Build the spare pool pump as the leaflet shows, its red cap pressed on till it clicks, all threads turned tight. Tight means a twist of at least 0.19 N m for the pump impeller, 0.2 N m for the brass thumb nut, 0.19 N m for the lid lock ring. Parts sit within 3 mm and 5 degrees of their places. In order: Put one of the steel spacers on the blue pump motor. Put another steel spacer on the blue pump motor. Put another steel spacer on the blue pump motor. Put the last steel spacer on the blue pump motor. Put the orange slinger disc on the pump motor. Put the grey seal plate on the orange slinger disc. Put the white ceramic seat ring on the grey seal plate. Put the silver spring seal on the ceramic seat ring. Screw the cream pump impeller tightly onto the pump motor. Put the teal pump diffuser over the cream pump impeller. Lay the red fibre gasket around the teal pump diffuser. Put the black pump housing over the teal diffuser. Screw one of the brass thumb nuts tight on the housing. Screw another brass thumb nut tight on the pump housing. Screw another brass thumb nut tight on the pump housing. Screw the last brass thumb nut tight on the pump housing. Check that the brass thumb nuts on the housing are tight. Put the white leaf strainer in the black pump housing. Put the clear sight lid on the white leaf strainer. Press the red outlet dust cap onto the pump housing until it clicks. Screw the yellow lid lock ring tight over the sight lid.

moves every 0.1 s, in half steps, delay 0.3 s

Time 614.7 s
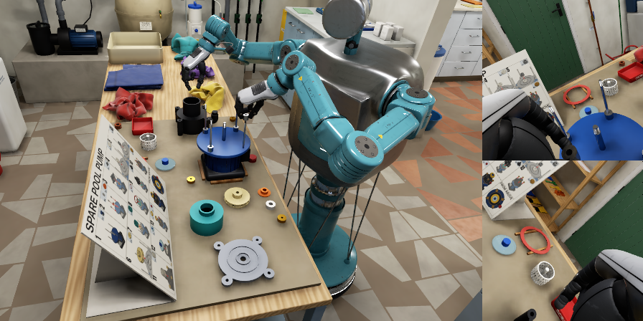C536 R468633539500600500416500445010t515529624i516565625m506543574e512622610 L515623472492594533597500524005t516467624i516440625m506455564e574607401

L500502500
hold
hold
L500524500
L500550500
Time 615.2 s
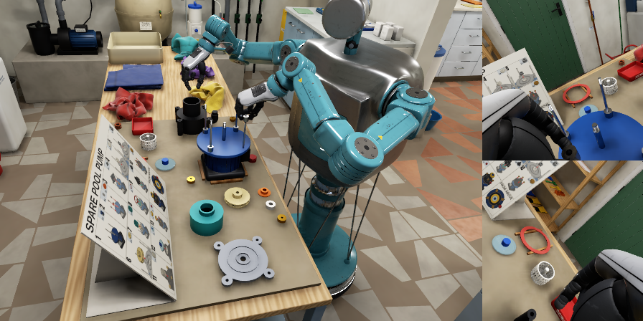C536 R468633539500600500416500445010t515529624i516565625m506543574e512622610 L515624472492594533597500524005t516467624i516440625m506455564e574607401

L500564500
L500566500
L500566500e515534495
L500564500
L500554500
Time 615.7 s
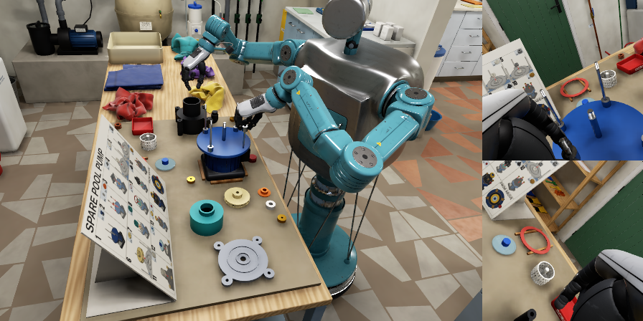C536 R468633539500600500416500445010t515529624i516565625m506543574e512622610 L515635472492594533597500524005t516467624i516440625m506455563e576613401

L500542500
L500522500t499490497m500500499
hold
hold
L500500500t500493498i501506498
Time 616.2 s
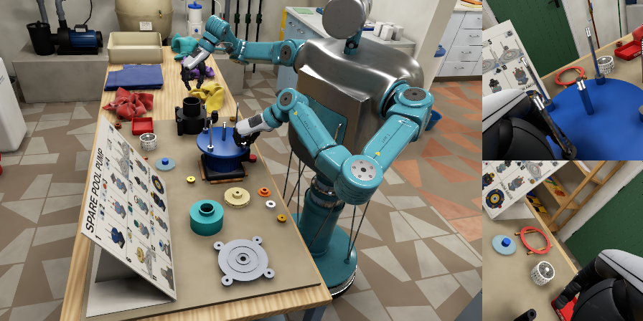C536 R468633539500600500416500445010t515529624i516565625m506543574e512622610 L515649472492594533597500524005t516467624i516440625m506455563e579622400

Lt500498499i500502499
Lt501501500i500499500
Lt501501500i500499500
Lt500502500i500499500
Lt500501500
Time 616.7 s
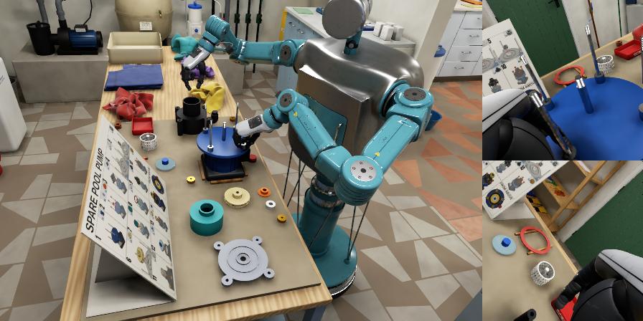C536 R468633539500600500416500445010t515529624i516565625m506543574e512622610 L515649472492594533597500524006t514467624i515439625m506455563e579622400

hold
hold
L502486489t500501500i500499500m500499503
L505472477t500502500m500501504
L506466473i500499500m500501508
L506470479m500501504
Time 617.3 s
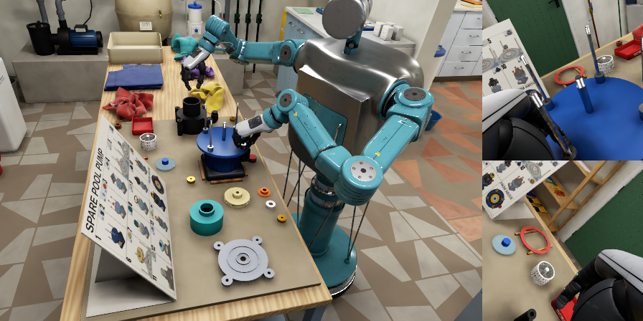C536 R468633539500600500416500445010t515529624i516565625m506543574e512622610 L515649472492594533597500524008t515469624i515437625m506455563e579622400

L504482487m500500502
Li499500500m500500502
Lm500499503
Lm500499503
Li500499501m500501503
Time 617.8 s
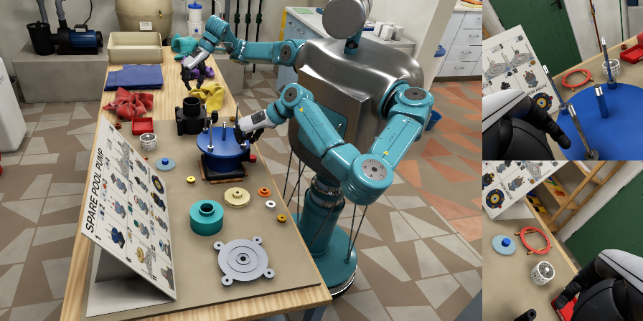C536 R468633539500600500416500445010t515529624i516565625m506543574e512622610 L517642466491594533597500524010t515471624i516436625m506456569e582618396

Lt500505501i500494502m500501505
Lt500517503i501483503m499496524
Lt500530501i503472501m498474544
Lt500534498i507470498m498446545
Lt500525496i508477496m500448527
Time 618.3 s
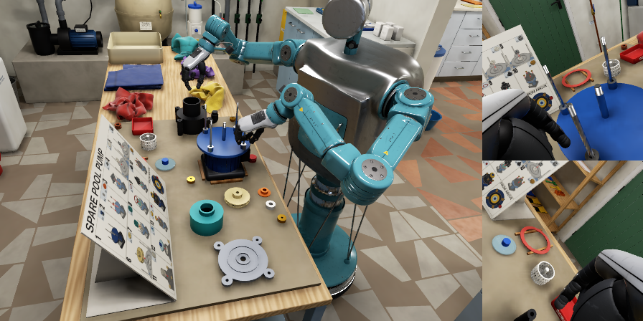C536 R468633539500600500416500445010t515529624i516565625m506543574e512622610 L517642466492594533597500524015t515474625i515431627m506457576e582618396

Lm502463508
Lm502483500
hold
Li500499500
hold
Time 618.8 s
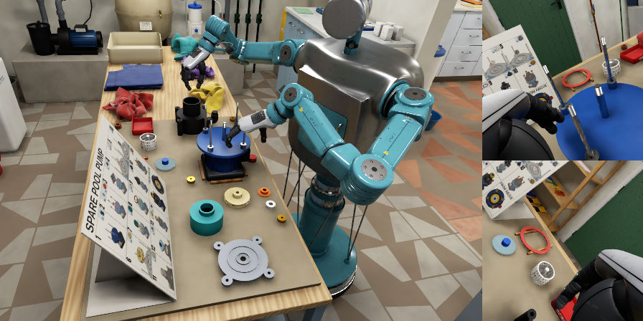C536 R468633539500600500416500445010t515529624i516565625m506543574e512622610 L517642466492594533597500524096t515511623i523395625m505399626e582618396

Lm500499500
hold
hold
L515500487494512500500t500494502i500502501m500501500
L533500470489526498500t500486502i500508501m500507500
L551508454484536499500t500483502i500512501m500512500
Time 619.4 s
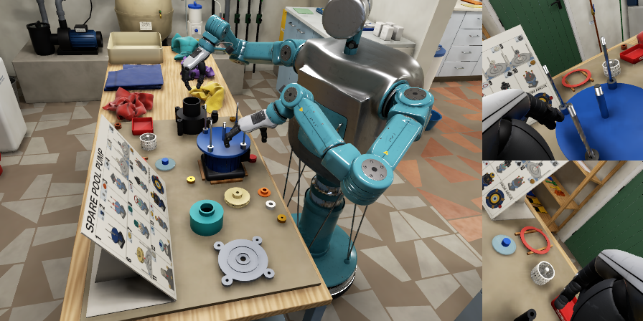C536 R468633539500600500416500445010t515529624i516565625m506543574e512622610 L517642466492594533597500524096t515512623i524395625m506394625e582618396

L560522449482544499500t500487500i500511500m500512500e577488454
L552544458477550501500t500490500i500510500m500512500
L536562473478554504500t500490500i500510500m500512500
L526576481476554505500t500487500i500510500m500512500
L522580482478552507500t500488500i500510500m500512500
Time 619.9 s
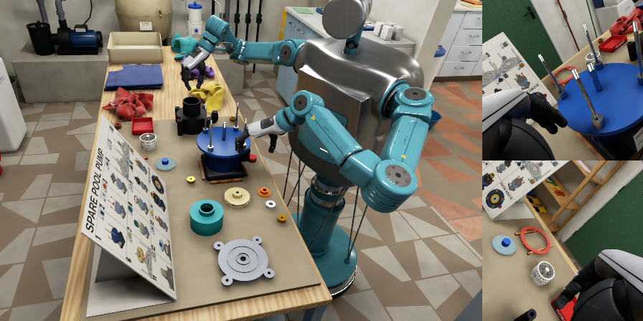C536 R468633539500600500417500445010t515529624i516565625m506543574e512622610 L527645458499597523600501499075t515495625i524407626m506405625e594616389

L519568485482542505500t500491500i500511500m500512500
L515548489489528503500t500498500i500510500m500507500
L507526495493514502500t500497500m500505500
Lt500498499i500502499
Lt501493498i500503499m500504499
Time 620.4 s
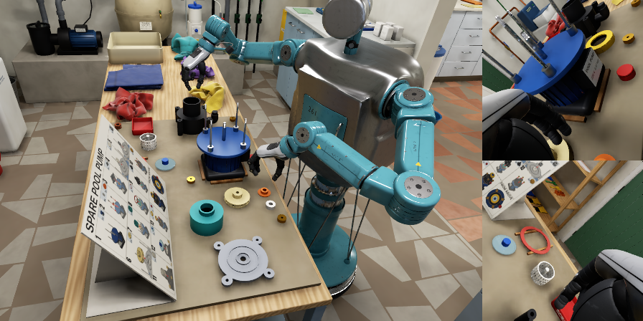C536 R468633539500600500416500445010t515529624i516565625m506543574e512622610 L535664451500600502587501451039t515479625i524425626m506425625e606622385

Lt500499500i500501500m500502500
L500502500
L497514506i500499500
L498530511501500499500t500501500
L498542514
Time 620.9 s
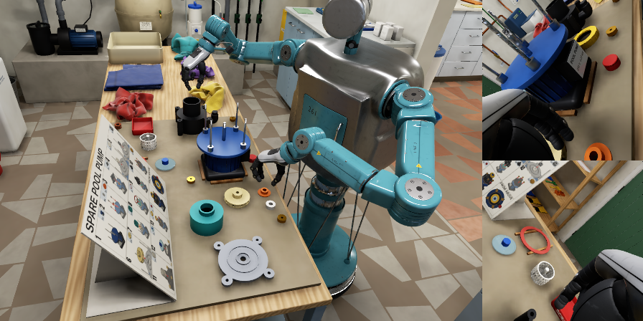C536 R468633539500600500416500445010t515529624i516565625m506543574e512622610 L535666450500600500585500448029t515474624i524430625m506430625e606622386

L496544513
L498540509
L499532504
L500518500
hold
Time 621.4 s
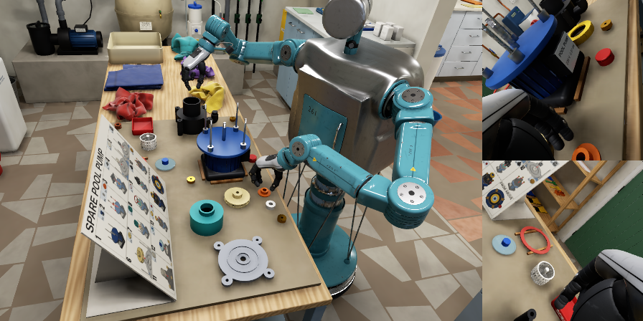C536 R468633539500600500416500445010t515529624i516565625m506543574e512622610 L534675453500600500585500448032t515477624i524430625m506430625e605628388

hold
Lt500497500i500502500m500503500
Lt500495500i500504500m500505500
Lm500505500
Lt500496500i500504500m500505500
Lt500496500i500504500m500505500
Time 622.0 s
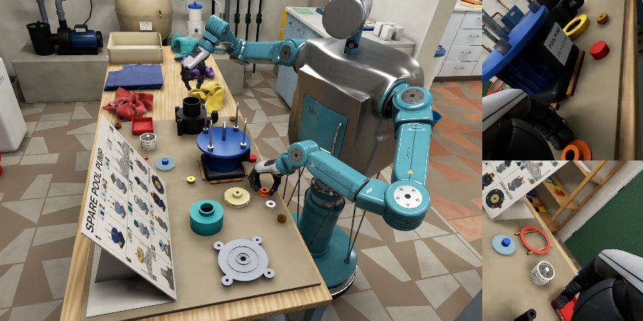C536 R468633539500600500416500445010t515529624i516565625m506543574e512622610 L534679454500600500585500448031t515476624i524430625m506430625e605629388

Lt500496500i500504500m500505500
Lt500501500i500504500m500505500
Li500504500m500500499
Lt500496499i500500499m500502499
Lt501490498i500500499m500502499
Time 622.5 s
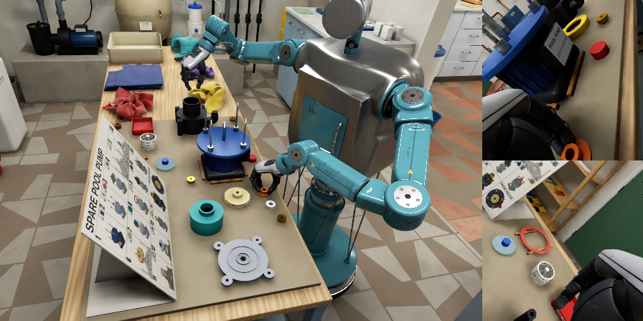C536 R468633539500600500416500445010t515529624i516565625m506543574e512622610 L534679454500600500585500448019t515471625i524436625m506438626e605629388

Lt501486497i500502499m500505498
Lt501488497i499504499m500506498
Lt500492498
Lt500494498i499504499m500505498
hold
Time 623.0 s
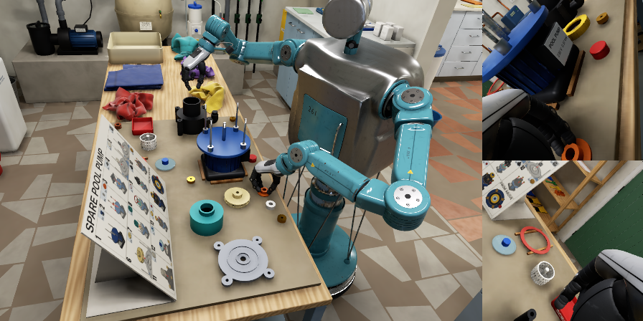C536 R468633539500600500416500445010t515529624i516565625m506543574e512622610 L535679454500600500585500448016t516469624i524436625m506439625e605629388

Li500503499m500504498
hold
L500496500
L500472500e494480495
L500444500e490466491
L500412500e487452488
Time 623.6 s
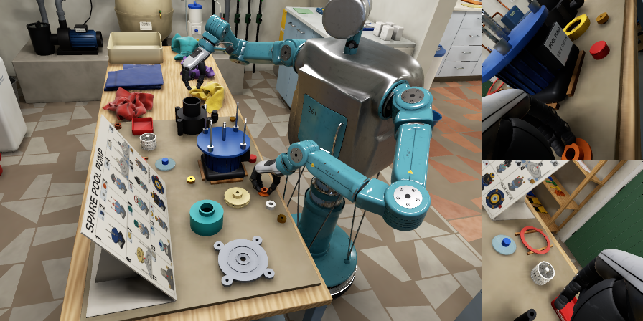C536 R468633539500600500416500445010t515529624i516565625m506543574e512622610 L535679454500600500585500448016t516470624i524437625m506439625e605629388

L500388500e481442488
L499376499e480434489
L497374500t500491498m500505498e476432494
L483376504i499504499e466430501
L462386506t500490497
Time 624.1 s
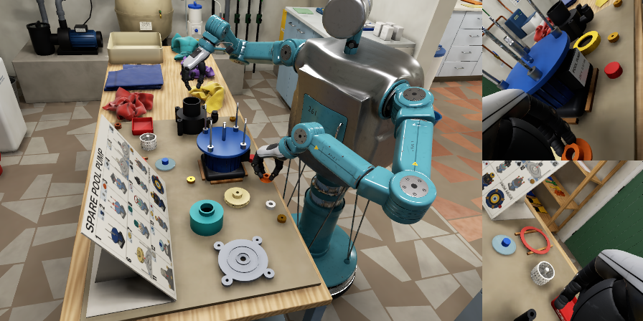C536 R468633539500600500416500445010t515529624i516565625m506543574e512622610 L534657453500600500586500448016t516470624i524437625m506439625e602616385

L425418510t500492498i499503500
L397454520t500493499i500502500m500504499
L390482543t500493498i500503499
L399496568t500492498m499505498
L422502591t500490498i499504499
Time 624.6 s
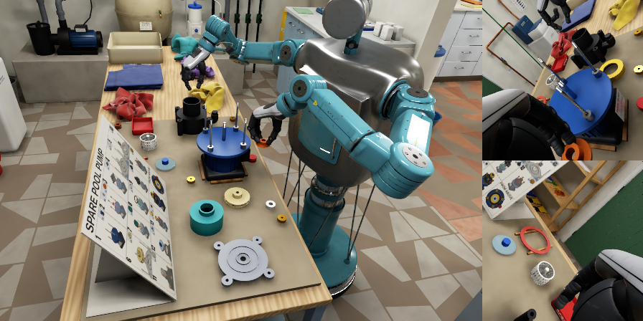C536 R468633539500600500416500445010t515529624i516565625m506543574e512622610 L523630455500600501585500448016t516469624i524437625m507439625e586602391

L440502600t500490497e429484576
L461504586
L476502562
L488502530m500506498
L496502510t500494498i500503499m500504498
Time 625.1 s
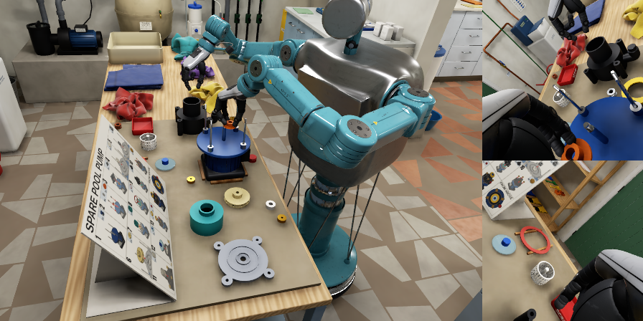C536 R468633539500600500416501445010t515529624i516565625m506543574e512622610 L502628473501600500585499448016t516469624i524437625m506439625e568599407

hold
hold
L501510499503500500500
L501518499506500500500
L500522497
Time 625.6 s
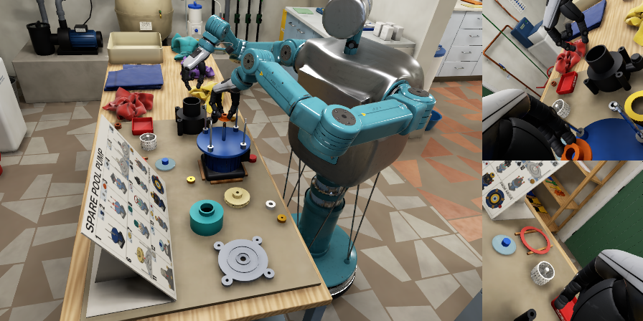C536 R468633539500600500416500445010t515529624i516565625m506543574e512622610 L499628482500600500585500448016t516470624i524437625m506440625e563598414

L500522500
L500524500
L500524500
L500526500
L500530500
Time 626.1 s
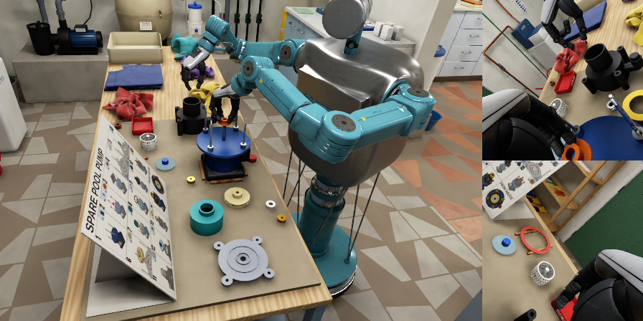C536 R468633539500600500416500445010t515529624i516565625m506543574e512622610 L499633482500600503585501448016t516470624i524437625m506440625e564602412

L500538500
L500546500
L500546500
L500540500
L500524500
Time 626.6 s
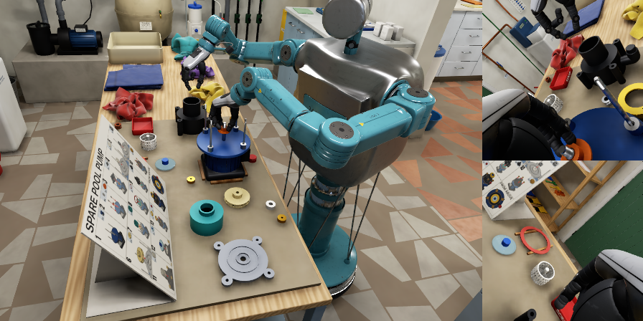C536 R468633539500600500416500445010t515529624i516565625m506543574e512622610 L499642482501600503585501448016t516470624i524437625m506440625e565608412

L500508500
hold
hold
Lt500497500i500501500m500502500
Lt500501500i500501500m500501500
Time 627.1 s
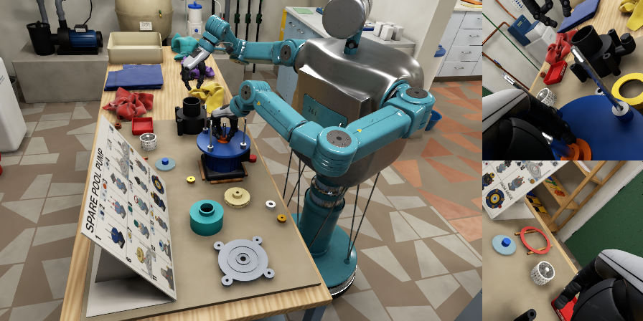C536 R468633539500600500416500445010t515529624i516565625m506543574e512622610 L499649482500600503585501448016t516470624i524437625m506439625e565611412

Li500499500m500499500
Lt500501500i500498500m500498500
Lt500502500i500497500m500497500
Lt500503500i500497500m500497500
Lt500502500m500497500
hold
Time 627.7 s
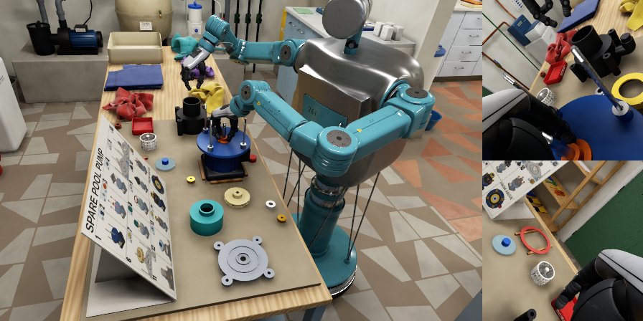C536 R468633539500600500416500445010t515529624i516565625m506543574e512622610 L499649482500600503585501448019t516471624i524436625m506438625e565611412

Lm500498500
Lm500499500
Lm500501500
Lm500501500
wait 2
L500474500e499478499
L500444500
L500414500m500497500
L500400500
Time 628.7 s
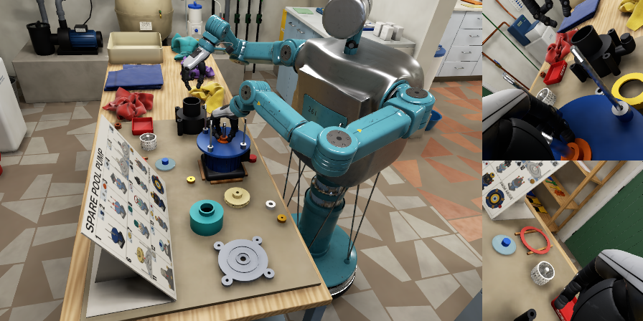C536 R468633539500600500416500445010t515529624i516565625m506543574e512622610 L499648482501600503585501448025t515474624i524433625m506435625e565611412

L500412500i500499500
L501438501
L501468501
Lm501500500
L499498499
